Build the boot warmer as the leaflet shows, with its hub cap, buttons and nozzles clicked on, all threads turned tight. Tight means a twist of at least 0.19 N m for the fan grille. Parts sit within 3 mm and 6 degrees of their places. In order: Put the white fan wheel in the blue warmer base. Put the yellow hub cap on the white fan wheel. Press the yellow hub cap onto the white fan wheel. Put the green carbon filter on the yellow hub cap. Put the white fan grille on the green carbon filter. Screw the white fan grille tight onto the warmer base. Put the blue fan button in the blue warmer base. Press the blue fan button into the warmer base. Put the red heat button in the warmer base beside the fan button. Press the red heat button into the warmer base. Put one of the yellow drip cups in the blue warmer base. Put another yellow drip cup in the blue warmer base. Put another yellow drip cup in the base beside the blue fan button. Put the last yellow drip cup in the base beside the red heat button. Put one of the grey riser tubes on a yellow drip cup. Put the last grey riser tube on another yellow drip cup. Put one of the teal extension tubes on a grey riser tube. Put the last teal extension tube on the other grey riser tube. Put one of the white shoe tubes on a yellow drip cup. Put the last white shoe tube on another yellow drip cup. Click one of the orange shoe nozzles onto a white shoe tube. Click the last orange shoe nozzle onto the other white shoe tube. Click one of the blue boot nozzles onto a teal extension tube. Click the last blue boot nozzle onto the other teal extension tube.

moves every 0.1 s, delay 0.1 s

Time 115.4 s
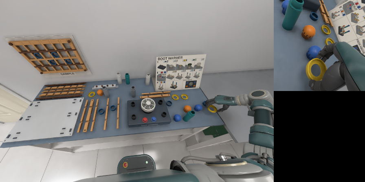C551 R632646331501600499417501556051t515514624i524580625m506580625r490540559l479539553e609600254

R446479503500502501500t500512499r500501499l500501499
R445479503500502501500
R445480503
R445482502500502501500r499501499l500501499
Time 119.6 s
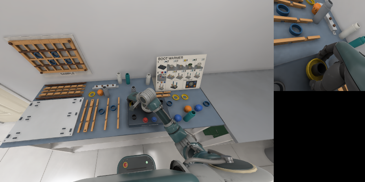C551 R492648340500600500428500569051t514514624i524580625m506581625r490542556l478541551e562630269

Rt503512499
hold
hold
Rt501506500i500497500m500496500
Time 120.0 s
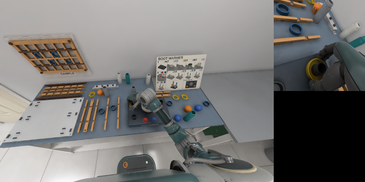C551 R492649340500600500428500569051t515514624i524580625m506581625r490542556l478541551e562630269

Rt499500500i500499500m500499500
Rt499499500i500501500m500501500
R499497498t500499500i500502500m500502500
R501484499t500498500i500503500m500502500
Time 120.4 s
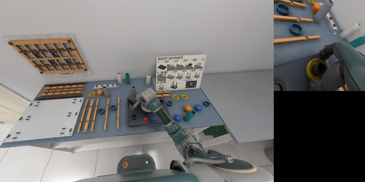C551 R492649340500600500428500569053t514513625i524581625m506582625r490542556l478541551e562630269

R502468500500501500500t500497500i500503500m500503500
R505454502t500492500i500507500m500507500r500500503l500500502
R507450502500502500500t501493500m500506500r500499504l500499503e495491524
R510458502500502500500r501497504l501498506
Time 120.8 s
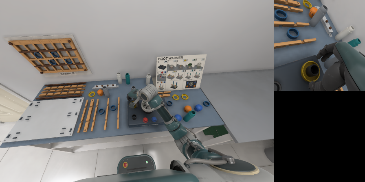C551 R493638340500600500428500570061t514509625i524585626m506586626r490542557l478541551e562629274

R512471502500503500500r500499505
R520484505500505500500r500499504l500500503
R529491508500507500500r500501503l500500502
R541497511500509500500r500500502
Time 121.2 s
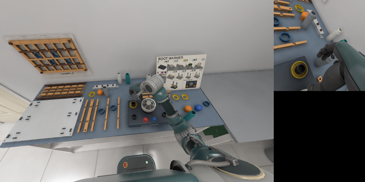C551 R499624342499600501432499573070t515504625i524589625m506590625r490540563l478539557e563626279

R549499514500510500500r500500502l501500501
R551501514500511499500l501500501
R549502514500511499500r500500501e520496489
R546508513500511500500
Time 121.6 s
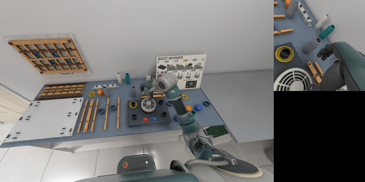C551 R518624347500600500443500582070t515504625i524589625m506590625r490540565l479539559e572624276

R544514512500510500500
R545519512500510499500
R548521513500511499500
R550522514500511500500
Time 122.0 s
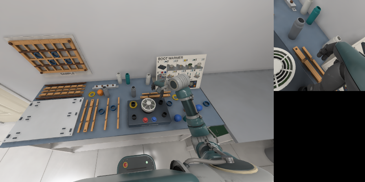C551 R537629353500600500455500589070t515504625i524589625m506590625r490540566l479539559e579623270

R550522514501511500500
R550522514501511499500e507499489
R550523514500512499500
R549523514500512499500
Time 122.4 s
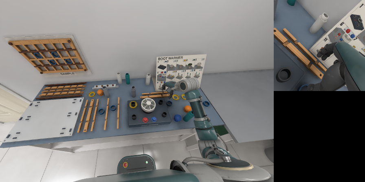C551 R558639360500600500470500595070t515504625i524589625m506590625r490540566l479539559e584622264

R549522514501511499500
R543519512501510500500
R535515509500508500500
R519508505
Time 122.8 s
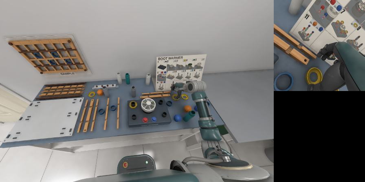C551 R578648365500600500485500599070t515504625i524589625m506590625r490540566l479539559e586621263

hold
hold
hold
R499510499
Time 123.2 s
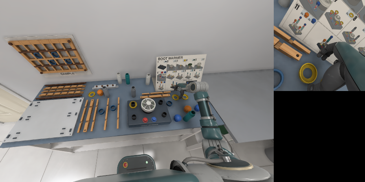C551 R583651367500600499489501599070t515504625i524589625m506590625r490540566l479539559e587620264

R499521499
R499526499
R499522499501501499500
R499517499
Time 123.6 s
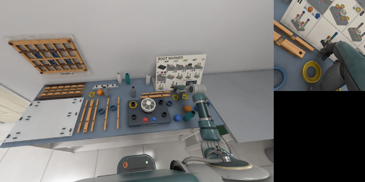C551 R583656367500600499489501599070t515504625i524589625m506590625r490540566l479539559e585622263

R499512499
R499506499
hold
hold
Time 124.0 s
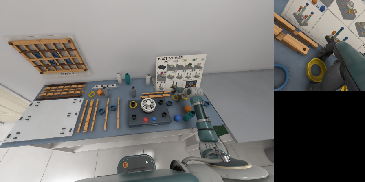C551 R583663367501600500490500599070t515504625i524589625m506589625r490540566l479539559e584623262

Rt500502500i500497500m500497500
Rt500504500i500495500m500495500
Rm500495500
Rt500504500i500495500m500495500
Rt500504500i500495500m500495500
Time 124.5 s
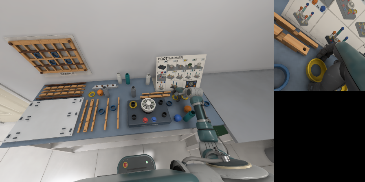C551 R583663367501600500490500599063t515507625i524585625m506586625r490540566l479539559e584623262

Ri500495500m500495500
Rt500504500i500495500m500495500
Rt500504500i500495500m500495500
Rt500499500i500499500m500499500
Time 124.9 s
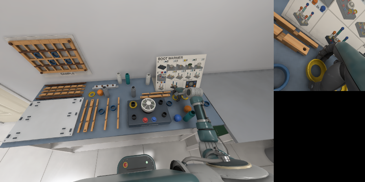C551 R583663367501600500490500599054t515511625i524579626m506580625r490540566l479539559e584623262

Rt500505500i500499500m500498500
Rt501510499i499497499m500497499r500500497l500500498
Rt501513499i499495500m500495499
R499498499r500500497l501500497
R498488498500499500500t500512499i500493500m500493499r500500497
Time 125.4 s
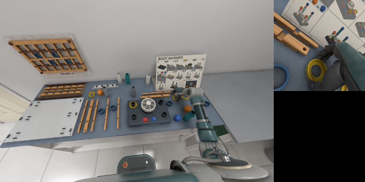C551 R583663367501600500490500599051t515512624i523578625m506579625r490540564l479539558e584623262

R495477496500498500500i500493499l501501498
R486470491500495500500r500500497l500500498
R476469486500491500500
R466469481500487500500r500501497l500500498
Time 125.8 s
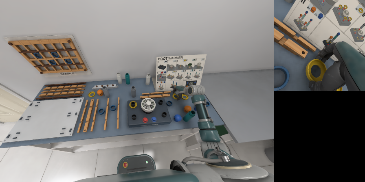C551 R580656366501600500486500599051t515512625i524577626m506579626r490540561l479540555e585622261

R460471478500485500500e503500495
R457473476499484500500t501513499r500501498l500501498
R456475475499483501500
R456478475500483501500r499501498
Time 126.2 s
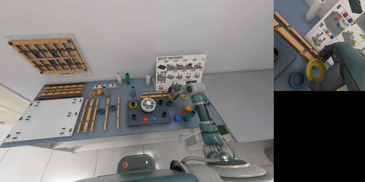C551 R568645359501600500470500595051t515512625i524577626m506578626r490541558l479540553e587622259

R457484475500484500500l500501499
R461490478500485500500
R467496482499488500500
R480499489499493501500
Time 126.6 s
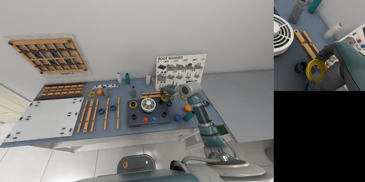C551 R549637348501600501447500585051t515512625i524577626m506578626r490542556l478541551e588621258

hold
hold
hold
hold
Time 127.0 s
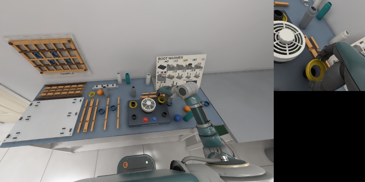C551 R544636345500600500441500581051t515512625i524577626m506578626r490542556l478542551e587622258

hold
R500499500
Rt502513499i499494499r500501500
hold
hold
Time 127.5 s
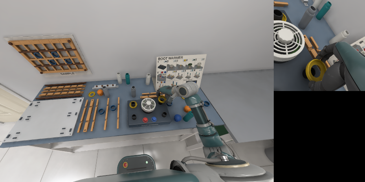C551 R544637345500600500442500581051t515512625i524577625m506578626r490542556l478542551e587621258

R499508498
R498515498
R498517498
R498513499
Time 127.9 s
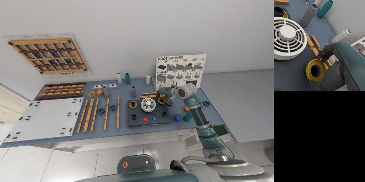C551 R544640345500600500442500581051t516512625i524577625m506578626r490543556l478542551e587622257

R499512499
R499513499e495504494
R499513499
R499511499
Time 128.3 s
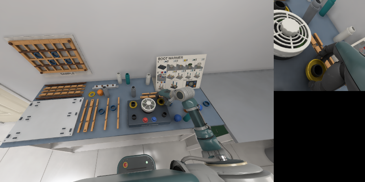C551 R544646345500600500441500581051t516512625i524578625m506578626r490543556l478542551e586624255

R499507499
R499504499
R499502499
hold
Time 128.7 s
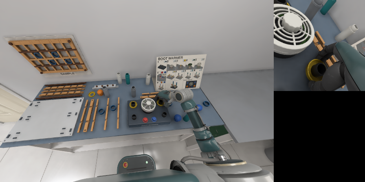C551 R544649345500600500442500581051t516512625i524578625m506578626r490543556l478542551e585624254

hold
Rt500506500i500497500m500497500
R500499499t499500500i500500501m500500501
Rt500499500i500501500m500501500
R500498499t500499500i500502500m500502500
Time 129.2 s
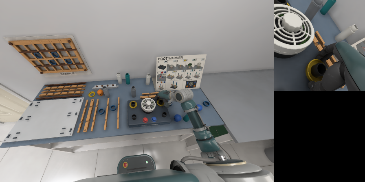C551 R544649345500600500442500581052t515511625i524578626m506579626r490543556l478542551e585624254

R502489500t500498500m500502500
R505479501t500497500i500503500m500503500
R513478505t500492500i500509500m500509500r500500503l500499501
R521485508t500495500r500499504l501498505
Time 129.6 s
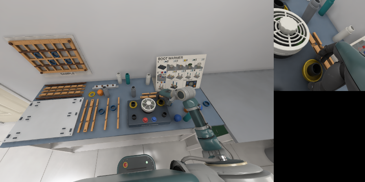C551 R545645346500600500442500581057t515509625i524581626m506581626r490543556l478542551e586623255

R531494511m500505499r500497504l500499504
R537499513r500498505l500499502
R542503516r500500504l500500502e510491505
R544506517r500500504e508492507
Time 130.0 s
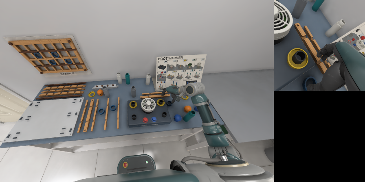C551 R559642351500600500441500581070t515504625i524589626m506589625r490540562l478540555e591619257

R546508517
R547508517r500500502l501500502
R547509517
R546508517501500499500
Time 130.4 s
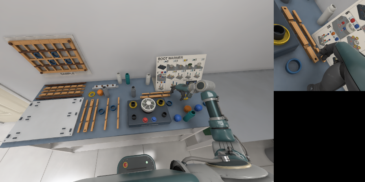C551 R578645358500600499441500581070t515504625i524589626m506589625r490540566l478540558e594615261

R546508517l500500501
R545508517
R539507515
R530505511
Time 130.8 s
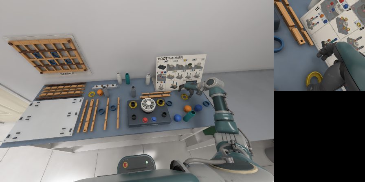C551 R597649366500600500441500581070t515504625i524589626m506589625r490540566l478540559e597610268

R516502505
R505500501l501499501
hold
hold
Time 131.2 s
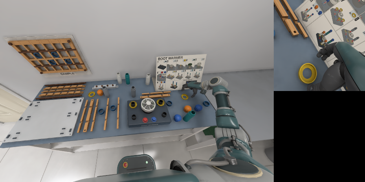C551 R603651368500600500441500581070t515504625i524589626m506589625r490540566l479539560e597607273

R499510499
R499521498
R499526498
R499522499
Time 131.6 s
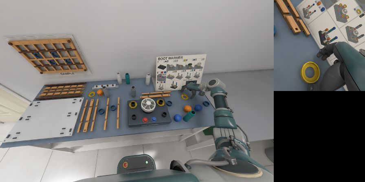C551 R603656368500600500441500581070t515504625i524589626m506589625r490540566l479539560e596608273

R499516499
R499511499
R499505499
hold
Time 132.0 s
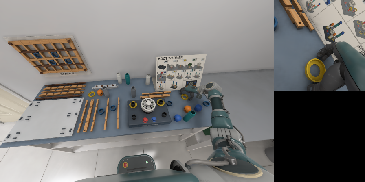C551 R603663368500600500441500581070t515504625i524589626m506589625r490540566l479539560e594610274

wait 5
R499498498
hold
hold
hold
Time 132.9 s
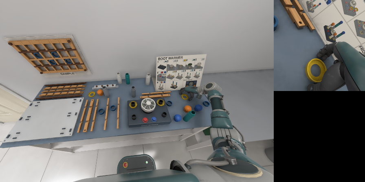C551 R603663368501600500441500581070t515504625i524589626m506589625r490540566l479539560e594610273

Rt500503499i500497499m500495500
hold
Rt500504500i500496500m500495500
Rt500506500i500494500m500495500
Ri500494500m500495500
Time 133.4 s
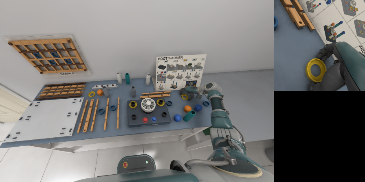C551 R603663368501600500441500581063t515507624i524586625m506584625r490540566l479539560e594610273

Rt500505500i500495500m500495500
Rt500505500i500495500m500495500
Rt499500500i500495500m500501500
Rt500503500i499499500m500499500
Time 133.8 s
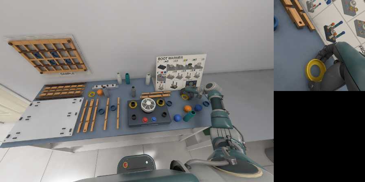C551 R603663368501600500441500581052t515511624i524579625m506579625r490540566l479539560e594610273

Rt500508500i499499500m500497500r500500498l500501498
Rt501513499i499497500m500495499r500500497l500500497
Ri500495500m500495499r500500497l501500497
R500495499t501512498i500493499m500493498r500500497l501500497
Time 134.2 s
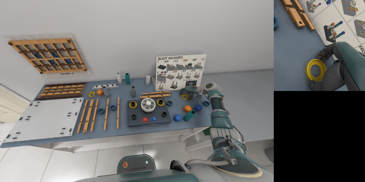C551 R603663368501600500441500581051t515513624i524579626m506579625r490540564l479539558e594610273

R500487498t501512499r500500497
R506477491i499493499r500500497l500500498
R515470480r500500497l500500498
R522467471
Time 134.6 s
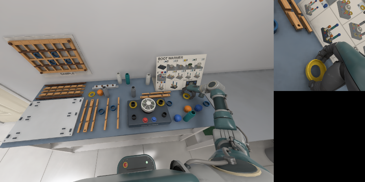C551 R605657366501600500441500581050t516513624i524578625m506579625r490540560l479539555e596609272

R525466467i499496500r500501497l500501498
R526468466
R527470465
R528471465t500512499i500495499r500501499l500501499
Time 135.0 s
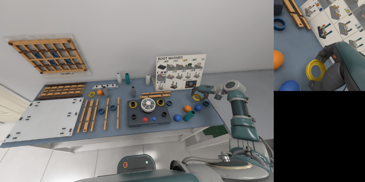C551 R616644353501600500441500581050t516513624i524578626m506579625r490541557l479540552e604605261

R529472464
R529472463
R529472463r499501499l500501499
R526474466
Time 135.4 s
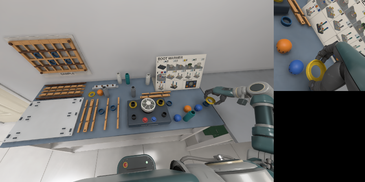C551 R627634341501600500441500581050t516513624i524577625m506579625r490542557l478541552e610600250

R522478471
R515485480
R507492490
hold
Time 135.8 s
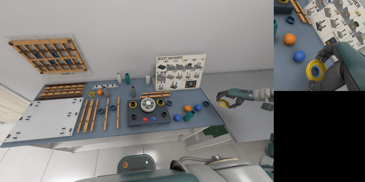C551 R637624329501600500441500581050t516513624i524577625m506579625r490542556l478542551e613596245

hold
hold
hold
R498500499
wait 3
